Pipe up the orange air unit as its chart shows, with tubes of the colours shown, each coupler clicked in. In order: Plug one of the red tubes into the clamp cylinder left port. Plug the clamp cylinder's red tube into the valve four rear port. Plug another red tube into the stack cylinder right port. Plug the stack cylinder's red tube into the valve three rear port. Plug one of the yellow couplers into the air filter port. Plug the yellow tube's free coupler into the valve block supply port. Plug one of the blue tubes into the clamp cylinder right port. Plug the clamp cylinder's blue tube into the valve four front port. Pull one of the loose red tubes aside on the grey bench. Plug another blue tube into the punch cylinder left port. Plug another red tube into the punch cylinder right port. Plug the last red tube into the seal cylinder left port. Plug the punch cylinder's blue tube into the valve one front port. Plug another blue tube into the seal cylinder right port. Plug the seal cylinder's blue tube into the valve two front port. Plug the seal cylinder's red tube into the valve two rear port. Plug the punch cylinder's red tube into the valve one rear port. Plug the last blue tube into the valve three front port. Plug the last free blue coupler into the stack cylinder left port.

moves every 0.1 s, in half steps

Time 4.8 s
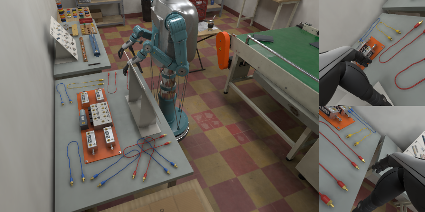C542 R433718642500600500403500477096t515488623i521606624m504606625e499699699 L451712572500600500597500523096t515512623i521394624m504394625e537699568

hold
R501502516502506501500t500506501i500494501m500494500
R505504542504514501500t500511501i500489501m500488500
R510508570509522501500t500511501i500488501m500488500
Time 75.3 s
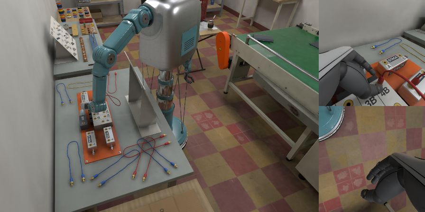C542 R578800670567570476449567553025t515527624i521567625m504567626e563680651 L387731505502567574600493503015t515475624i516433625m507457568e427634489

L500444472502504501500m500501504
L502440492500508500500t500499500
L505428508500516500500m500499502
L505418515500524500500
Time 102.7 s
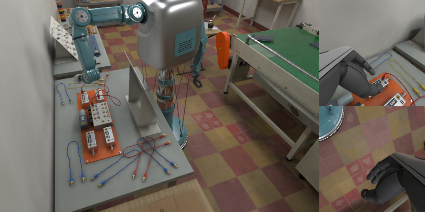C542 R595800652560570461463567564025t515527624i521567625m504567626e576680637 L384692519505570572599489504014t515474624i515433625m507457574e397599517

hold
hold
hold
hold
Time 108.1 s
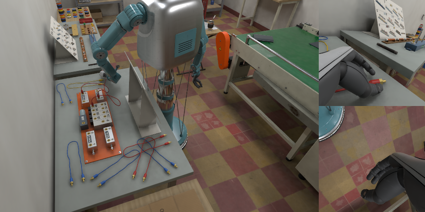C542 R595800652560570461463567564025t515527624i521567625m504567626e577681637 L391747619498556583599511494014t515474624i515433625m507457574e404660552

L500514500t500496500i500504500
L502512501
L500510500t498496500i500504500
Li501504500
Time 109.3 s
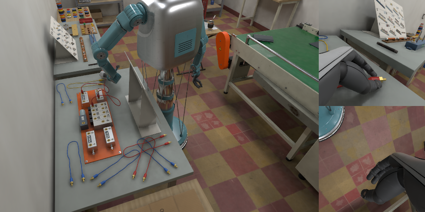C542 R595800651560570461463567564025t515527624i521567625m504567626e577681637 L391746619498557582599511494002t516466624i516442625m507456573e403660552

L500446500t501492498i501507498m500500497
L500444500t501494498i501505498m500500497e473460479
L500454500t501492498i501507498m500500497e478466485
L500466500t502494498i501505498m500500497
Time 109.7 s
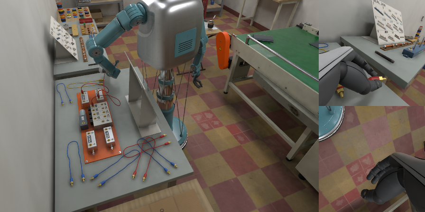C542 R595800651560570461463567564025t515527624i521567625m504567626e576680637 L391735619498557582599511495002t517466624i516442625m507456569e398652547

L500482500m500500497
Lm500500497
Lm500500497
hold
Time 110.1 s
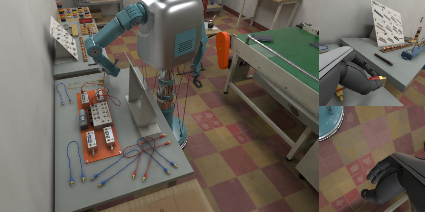C542 R595800651560570461463567564025t515527624i521567625m504567626e577680637 L391733619498557582599511494002t518466624i516442625m507456565e397651546

Lm500499498
L500486500
L500462500500502500500
L498436499
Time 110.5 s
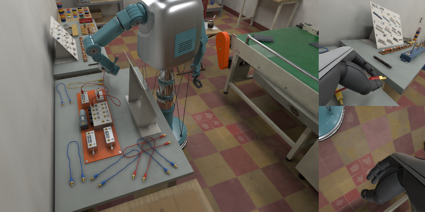C542 R595800651560570461463567564025t515527624i521567625m504567626e577680637 L391728619499557582599511494002t518466624i516442625m507455564e396649544

L500414500500502500500
L500402500500504500500t502492498i501507498e478430457
L500396500500506500500t502491497i501508498
L500398500500508500500t502489496i501510497m500500499
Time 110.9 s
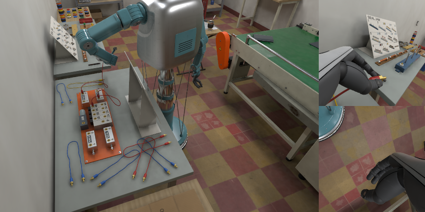C542 R595800651560570461463567564025t515527624i521567625m504567626e576680637 L391708618501558582599511491002t519465624i516442625m507455564e392635535

L499398502502508501500t501488496i501511496
L497398501502510501500t501487496i502513495
L497396501503512499500i502514495
L498396499501514498500
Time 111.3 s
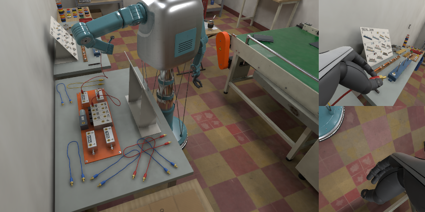C542 R595800651560570461463567564025t515527624i521567625m504567626e576680637 L391686619507557582598511484001t520464624i516442625m507455563e393621523

L500398500500516500500
L497402501502522501500
L497412503502530501500
L497434503500530500500
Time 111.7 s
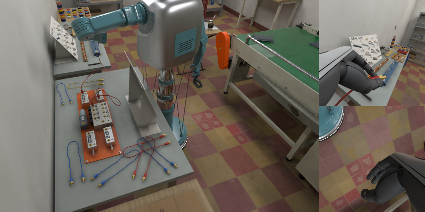C542 R595800651560570461463567564025t515527624i521567625m504567626e576680637 L391667619521557579594511467001t521465624i516442625m507455563e401609511

L497462501500524500500
L497484501500514500500t499489496i502511496
Lt499494498i501506498
Lt498496499i500505499
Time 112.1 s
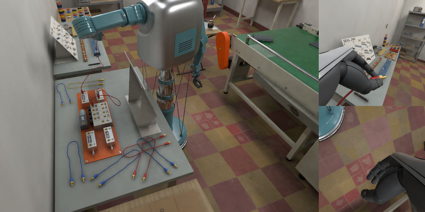C542 R595800651560570461463567564025t515527624i521567625m504567626e576680637 L391663619528557577590511459001t520465624i516442625m507455563e403607508

hold
hold
Lt500493498i501507498m500500501
hold
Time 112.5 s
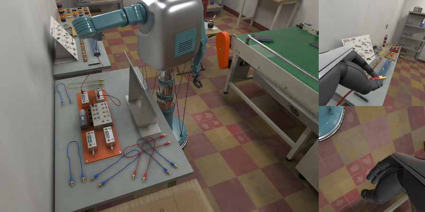C542 R595800651560570461463567564025t515527624i521567625m504567626e576680637 L391663619528557577591511459002t519465624i516442625m507455563e403607508

hold
hold
B495502500
B483506499
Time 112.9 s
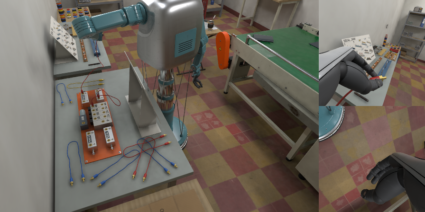C542 R596800650560570461463568564025t515527624i521567625m504567626e577680636 L391664618528558577591511459002t519465624i516442625m507455564e403607507

B468512499
B456516499
B450518499
B451518498
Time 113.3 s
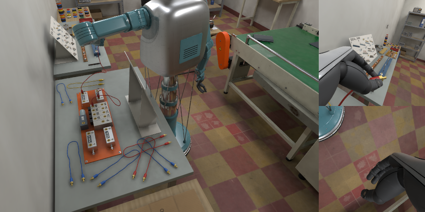C542 R603800630560570461463567564025t515527624i521567625m504567626e583680619 L398663598528557577590511459002t519465624i516442625m507455564e409607490

B458516498
B469511499
B484506500
hold
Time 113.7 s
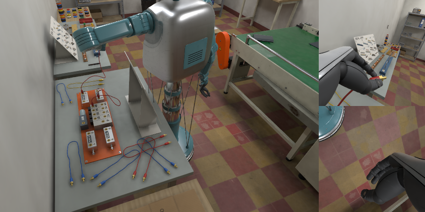C542 R607800618559570461463567564025t515527624i521567625m504567626e588680604 L402663586528557577590511459002t519465624i516442625m507455564e413607476

hold
hold
hold
hold
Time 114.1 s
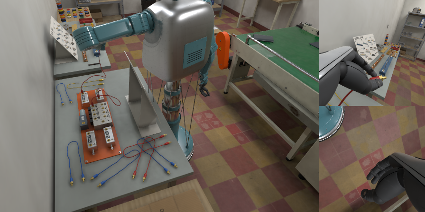C542 R606800619559570460463567564025t515527624i521567625m504567626e587680604 L402663587528557577590511459002t519465624i516442625m507455564e413607477

hold
hold
hold
hold
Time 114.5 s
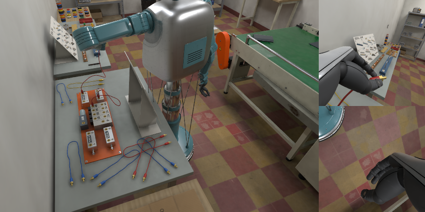C542 R606800619559570460463567564025t515527624i521567625m504567626e587680604 L402663587528557577590511459002t519465624i516442625m507455564e413607477

hold
hold
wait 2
Le499494504
Le494484505
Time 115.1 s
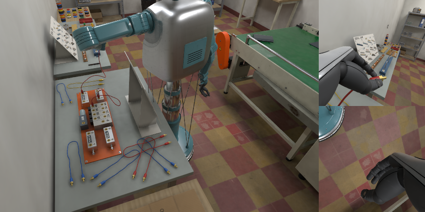C542 R606800619559570460463567564025t515527624i521567625m504567626e587680604 L402663587528557577590511459002t519465624i516442625m507455564e413606477

hold
Le495488509
Le493484510
Le492482512
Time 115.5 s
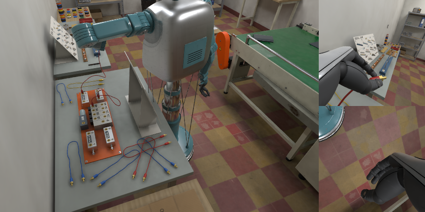C542 R606800619559570460463567564025t515527624i521567625m504567626e587680604 L402664587528557577590511459002t519465624i516442625m507455564e411603479

hold
Le493482508
Le492480514
Le491480516
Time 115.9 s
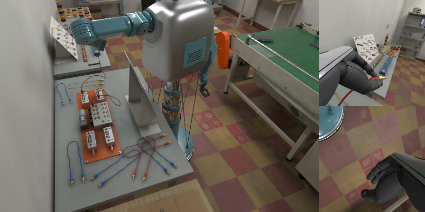C542 R606800619559570460463567564025t515527624i521567625m504567626e587680604 L402663587528557577590511459002t519465624i516442625m507455564e410600481

Le492480514
Le491480516
Le491476516
Le490474520
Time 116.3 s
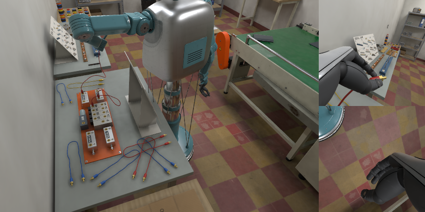C542 R606800619559570460463567564025t515527624i521567625m504567626e587680604 L402663587528557577590511459002t519465624i516442625m507455564e408596484

Le489476528
Le489470530
Le487466536
Le487464542
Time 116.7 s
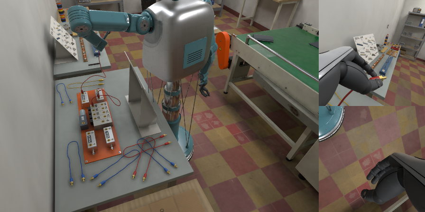C542 R606800619559570460463567564025t515527624i521567625m504567626e587680604 L402663587528557577590511459002t519465624i516442625m507455564e406589491

Le487462548
Le489470543
hold
hold
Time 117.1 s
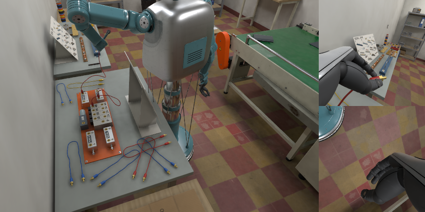C542 R606800619559570460463567564025t515527624i521567625m504567626e587680605 L402663588528557577590511459002t519465624i516442625m507455564e404584499

hold
hold
hold
hold
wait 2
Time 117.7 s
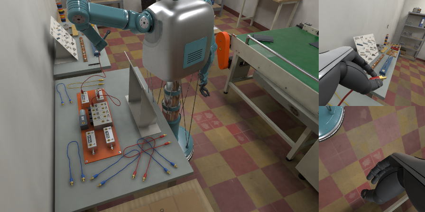C542 R606800619559570460463567564025t515527624i521567625m504567626e587680605 L402663587528557577590511459002t519465624i516442625m507455564e404584498

L499476496495508503500
L499454489488514507500
L499454481480520511500
L499468477478526512500
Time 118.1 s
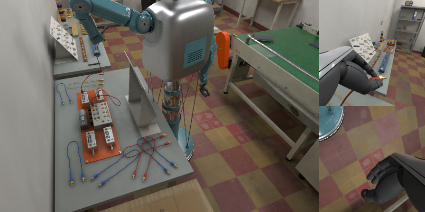C542 R606800619559570460463567564025t515527624i521567625m504567626e587680604 L402656584533566567584511448002t519465624i516442625m507455564e409571500

L498480472477528514500
L497488470477528514500e532460497
L497494468478528516500e527464506
L497500468478528518500e522470509
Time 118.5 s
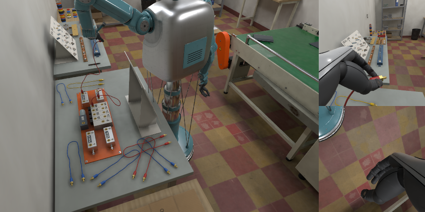C542 R606800619559570460463567564025t515527624i521567625m504567626e587680604 L401655577536580548571510430002t519465624i516442625m507455564e416562499

L498504464480528519500
L498508460482528520500
L499512456482528520500
L499516456483528522500
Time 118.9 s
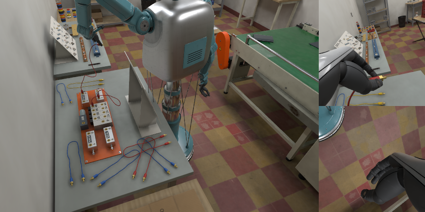C542 R606800619559570460463567564025t515527624i521567625m504567626e587680604 L401657568532590530554508416002t519465624i516442625m507455564e419556504

L498520451485528523500
L497524449487528523500
L496528444486528525500
L496532444488528526500
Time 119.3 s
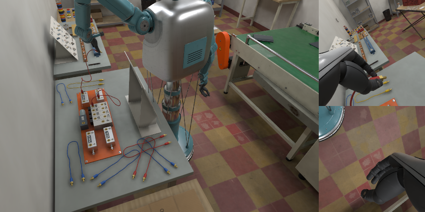C542 R606800619559570460463567564025t515527624i521567625m504567626e587680604 L399662556520597515534508406002t519465624i516442625m507455564e420556504

L496536443490528526500t499494499
L495540440491528524500
L494542438492528525500
L494544436492528527500
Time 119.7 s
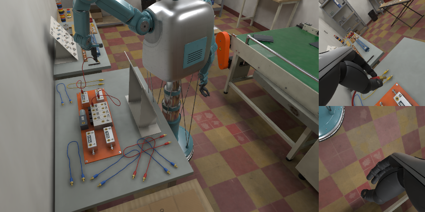C542 R606800619559570460463567564025t515527624i521567625m504567626e587680604 L398671543503600508513507401002t519465625i516442625m507455564e419560497

L494548436494528527500
L492550435496528528500
L491552434498526527500
L492556437500526527500e496548459
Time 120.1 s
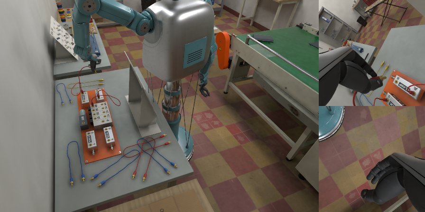C542 R606800619559570460463567564025t515527624i521567625m504567626e587680604 L395682529485599507492506400002t519465625i516442625m507455564e419568487

L492558437502528528500e495552463
L494560438502528528500
L493562439502528528500
L494562444505528526500
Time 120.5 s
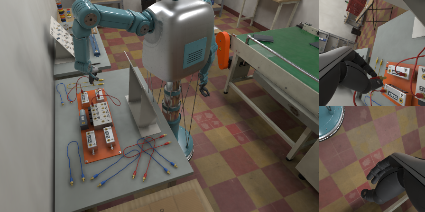C542 R606800619559570460463567564025t515527624i521567625m504567626e588680604 L393694517467593514471504404002t519465625i516442625m507455564e418580479

L493564446506528527500
L495566448509528526500
L495566453509526526500
L496568457510526524500
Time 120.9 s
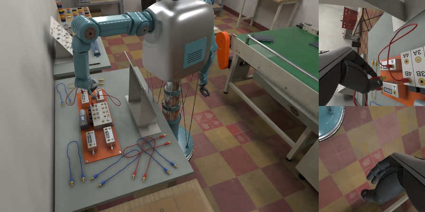C542 R606800619559570460463567564025t515527624i521567625m504567626e588680604 L392708507455585528452504412002t519465625i516442625m507455564e415595477

L498582460507520519500
L500594465505512512500
L503582476t500493498i501508498
L503560489501502504500t500491497i501509497
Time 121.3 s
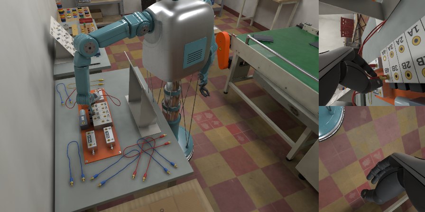C542 R606800619559570460463567564025t515527624i521567625m504567626e588681604 L392725501452580536444503417002t519465625i516442626m507455564e410616480

L504530495t501489496i502511496m500500499
L502510499t500494498i501507498
hold
Li501506498
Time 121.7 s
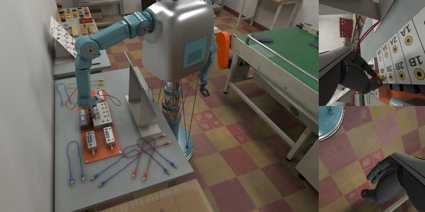C542 R606800619559570460463567564025t515527624i521567625m504567626e588680604 L392727501451579536444503417002t519465624i516442626m507455563e410620482

L500500500m499500501
hold
hold
hold
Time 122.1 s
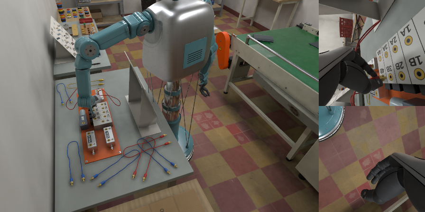C542 R606800619559570460463567564025t515527624i521567625m504567626e588680604 L392727501451580535444503417002t519465624i516442625m506455564e410620482

hold
hold
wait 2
L501506502498500506500
L503510503498500512500
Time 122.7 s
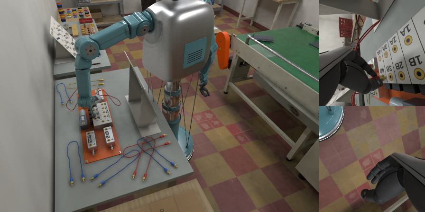C542 R606800619559570460463567564025t515527624i521567625m504567626e588680604 L392728501450579535444501417002t519465624i516442625m506455564e410620482

L505512504498500512500
L504510501499500510500
L502506501500500506500
L500502500
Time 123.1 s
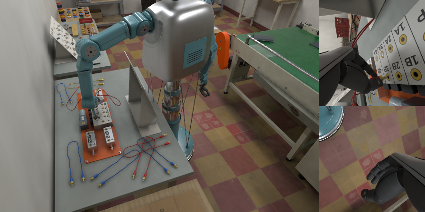C542 R606800619559570460463567564025t515527624i521567625m504567626e588680604 L392730501444575535444497417002t519465624i516442625m506455564e410622482

hold
hold
hold
hold
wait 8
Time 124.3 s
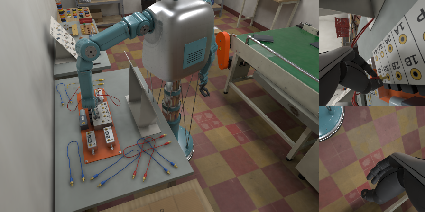C542 R606800619559570460463567564025t515527624i521567625m504567626e588680604 L392730501444575535444497417002t519465624i516442625m506455564e410622482

hold
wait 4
L500504500
L500506500
L500510500
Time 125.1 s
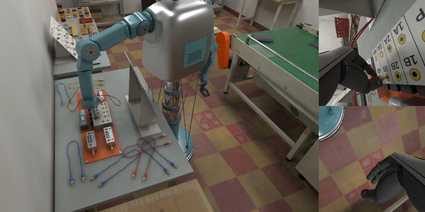C542 R606800619559570460463567564025t515527624i521567625m504567626e588680604 L392730501444575535444497417002t519465624i516442625m506455564e410623482

L500510500
L500508500
L499508498
L499510498
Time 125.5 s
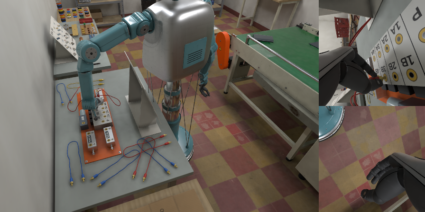C542 R606800619559570460463567564025t515527624i521567625m504567626e588680604 L392732501444575535444497417001t519465624i516442625m506455564e410625483

L500510500t501492498i501507498
L499506502t497496499i501504499
L498502499t496498499
Lt496503501i499497501m500501511
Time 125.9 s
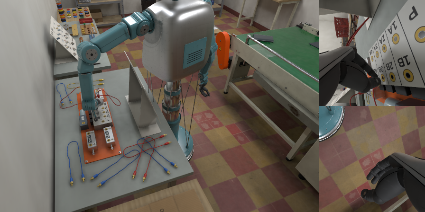C542 R606800619559570460463567564025t515527624i521567625m504567626e588680604 L392733501444575535444497417000t517460623i517447624m506455564e410626483

Lt498500501i500500501
Li500501501
Lt500497501i500503501
Lt500497500i500503500
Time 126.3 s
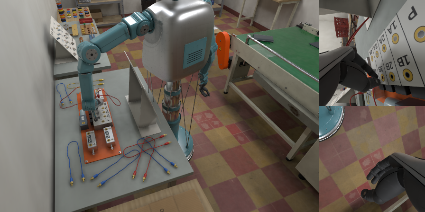C542 R606800619559570460463567564025t515527624i521567625m504567626e588680604 L392733501444575535444497417000t515460624i517447626m506456574e410627483

Lt500499500i500502500
Lt500492497i501509497m500500498
Lm500500497
L502500501499496502500t500494498i501507498m500500497
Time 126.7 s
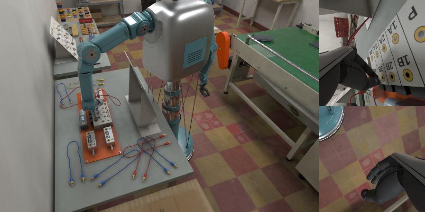C542 R606800619559570460463567564025t515527624i521567625m504567626e588680604 L392733501444575535444497417000t515459624i517449626m506456572e410627483

L502500501499494502500t501496499i501504499m500500497
Lt501497499m500500497
Lm500500497
hold
L500500500500504500500i500503499
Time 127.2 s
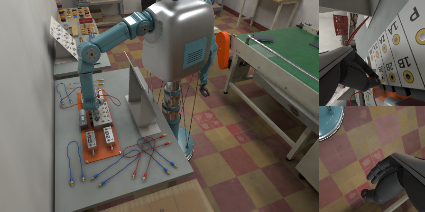C542 R606800619559570460463567564025t515527624i521567625m504567626e588680604 L392733501442575533446496416000t515460624i517449626m506456568e410626483

L500500500500508500500
L498500499500512500500
L498500499500514500500i501503499
L498500499500516500500
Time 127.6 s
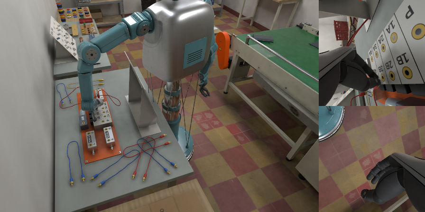C542 R606800619559570460463567564025t515527624i521567625m504567626e588680604 L392733501445575537440496420000t515460624i517449625m506456568e410627483

L499502498500516500500i501502499
L499502498501516498500t500496499i500500499m500500501
L499500498501516498500t500497499i500499500m500500502
L498500499500514500500m500500503
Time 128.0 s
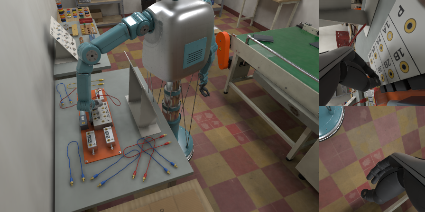C542 R606800619559570460463567564025t515527624i521567625m504567626e588680604 L392733501451575544431497428000t515461625i517450625m506456569e410628484

L498500499500510500500m500500503
L498500501500506500500
hold
hold
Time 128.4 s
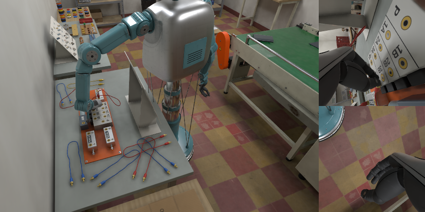C542 R606800619559570460463567564025t515527624i521567625m504567626e588680604 L392733501453575546427497431000t515461625i518450625m506456572e410629484

hold
hold
hold
hold
Li500498500
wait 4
Lt500497498
hold
Li500499500
Lt500495499i500500499m500500499
Lt500495499m500500498
L502496499m500500497
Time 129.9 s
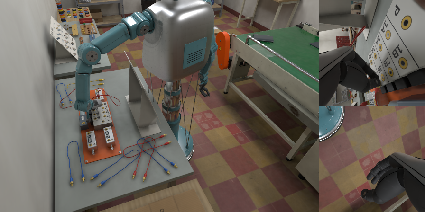C542 R606800619559570460463567564025t515527624i521567625m504567626e588680604 L392733501453575546427497431000t515462624i518451625m506456570e410629484

L503490497i500499500
L504480495t500496499
L506468493t500497498i500498500
L509452492t500502499i500493501m500500502
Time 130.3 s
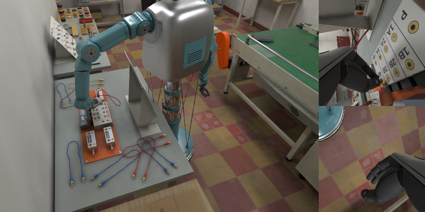C542 R606800619559570460463567564025t515527624i521567625m504567626e588680604 L393728500453575546427497431000t515462624i518451625m506456569e410624483

L509438492t500509500i499484502m500500504
L506430493t500512500i498479502m500500505
L504438495i498482501
L502464499t500504500i498492499
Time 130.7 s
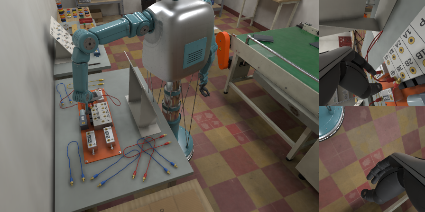C542 R606800619559570460463567564025t515527624i521567625m504567626e588680604 L394715499452575546428496431014t515473624i516432627m506456574e411610479

L500488500i499500498
hold
Lt500499500
hold
